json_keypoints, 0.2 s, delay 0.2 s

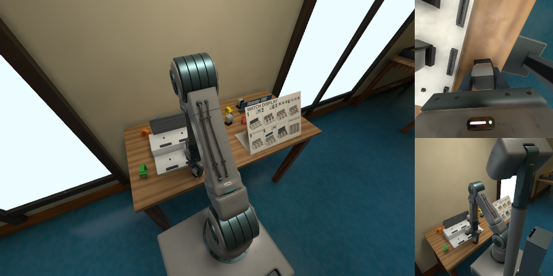R 399 -44 50, 0 0 -100, -94 -34 0, 45. Base. Camera -7 113 787, 59 -32 -74, -47 -88 0
{"arm": {"points": [398.9, -43.7, 170.1, 429.1, -32.7, 50.1, 368.2, -54.7, 50.2]}, "base": [0.0, 0.0, 0.000]}

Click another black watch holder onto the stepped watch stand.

{"arm": {"points": [403.0, -41.0, 187.6, 427.9, -31.1, 67.5, 377.3, -50.9, 67.6]}}
